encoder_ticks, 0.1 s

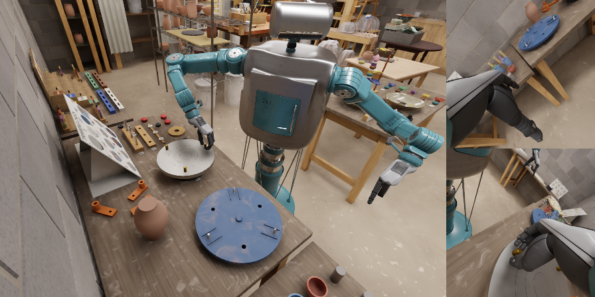R joints 65 76 -75 125 94 -49 -35, 367 -230 91, 0 0 -100, 25 97 -1, 24, tips 15 27 124, 24 66 125, 6 66 126. L joints -30 46 51 124 79 -77 -25, 319 460 113, 0 0 -100, -92 39 0, 72, tips 15 12 123, 16 -105 124, 6 -44 75. Torso joints 289. Base. Camera 1059 223 706, -70 -37 -61, -48 87 3
2790,2910,1197,3475,3119,1490,1652,24,15,27,124,24,66,125,6,66,126,1706,2570,2632,3454,2946,1176,1759,72,15,12,123,16,-105,124,6,-44,75,289,0,0,2048

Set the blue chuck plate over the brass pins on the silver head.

2798,2914,1204,3481,3127,1480,1657,25,15,27,124,25,67,125,6,66,125,1705,2570,2633,3454,2946,1176,1759,72,15,12,123,15,-106,124,6,-44,75,289,0,0,2048
